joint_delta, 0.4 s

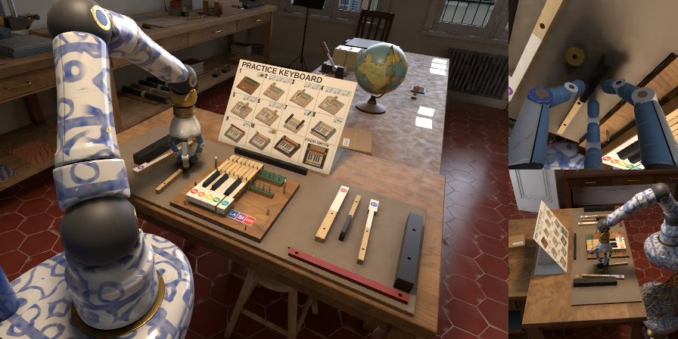R joints -52 38 -39 99 29 54 86, 498 187 49, -1 1 -100, 8 -100 -1, 27, tips 0 -22 147, 19 11 147, -18 11 147. Torso joints 495. Base. Camera -172 -371 585, 75 37 -55, 47 -88 5

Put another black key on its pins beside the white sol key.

R504509507505508485495500i500500500m500500500 B500500500
